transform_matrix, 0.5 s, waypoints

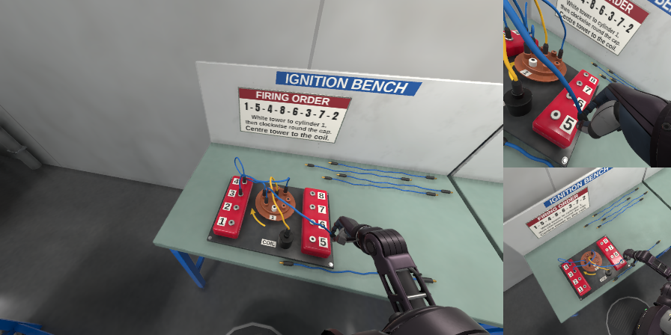R 344 -342 966, 8 22 -97, 91 -41 -2, 4, tips 13 27 104, 13 49 105, 6 38 53, -8 35 47, -18 35 42. Base. Camera 128 -21 1568, 68 -15 -71, -22 -98 0
matrix: 0.407 0.910 0.076 0.344 0.884 -0.414 0.217 -0.342 0.229 -0.022 -0.973 0.966; gripper: 0.004; thumb: 0.013 0.027 0.104; index: 0.013 0.049 0.105; middle: 0.006 0.038 0.053; ring: -0.008 0.035 0.047; little: -0.018 0.035 0.042
base: 0.000 0.000 0.000

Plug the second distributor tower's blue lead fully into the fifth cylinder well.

matrix: 0.341 0.901 0.269 0.377 0.726 -0.434 0.533 -0.322 0.597 0.013 -0.802 0.990; gripper: 0.000; thumb: 0.016 0.052 0.094; index: 0.018 0.025 0.093; middle: 0.006 0.038 0.052; ring: -0.009 0.035 0.048; little: -0.018 0.034 0.043
